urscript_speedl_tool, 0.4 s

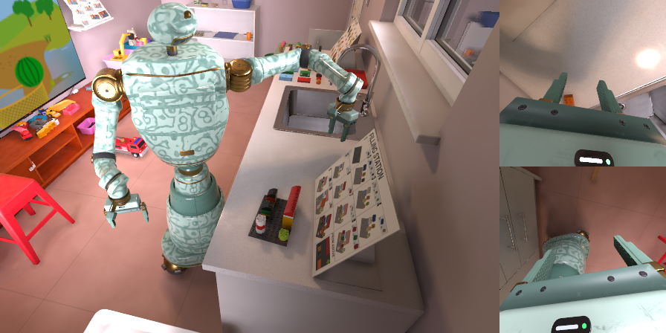R -443 861 695, 0 100 0, -98 0 -22, 110. L 364 634 965, -1 100 -1, -55 0 83, 57. Base. Camera 1196, 1 64 77, 100 -1 0

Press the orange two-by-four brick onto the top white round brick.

speedl(in_tool([0.000, 0.000, 0.000, 0.00, 0.00, 0.00]), a=5) # right
rq_move(0) # right
speedl(in_tool([-0.266, -0.029, 0.023, 0.00, 0.00, -0.50]), a=5) # left
rq_move(124) # left
set_base([0.000, 0.000, 0.000])
